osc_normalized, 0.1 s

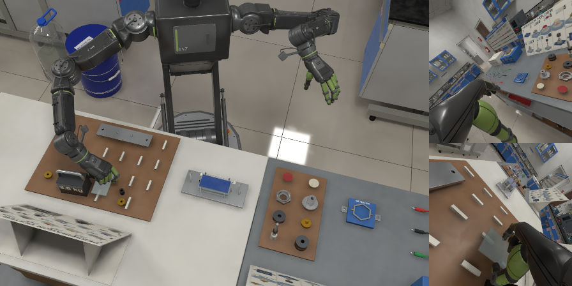R 539 -389 36, 16 -5 -99, 33 94 1, 34, tips 15 13 113, 16 81 113, 6 43 65, -10 41 58, -21 41 53. L 400 420 270, 22 13 -97, -83 -49 -26, 96, tips 15 12 123, 21 -106 124, 4 -106 125, -13 -107 122, -28 -104 102. Base. Camera 1397 -103 1510, -55 8 -83, 12 99 2

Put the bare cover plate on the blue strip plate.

[-0.001, -0.001, 0.010, 0.000, 0.000, 0.000, 0.61, 0.000, 0.000, 0.000, 0.000, 0.000, 0.000, 0.000, 0.000, 0.000, 0.000, 0.000, 0.000, 0.000, 0.000, 0.000, 0.000, 0.000, 0.000, 0.000, 0.000, 0.000, -1.00, 0.000, 0.000, 0.000, 0.000, 0.000, 0.000, 0.000, 0.000, 0.000, 0.000, 0.000, 0.000, 0.000, 0.000, 0.000, 0.000, 0.000, 0.000]
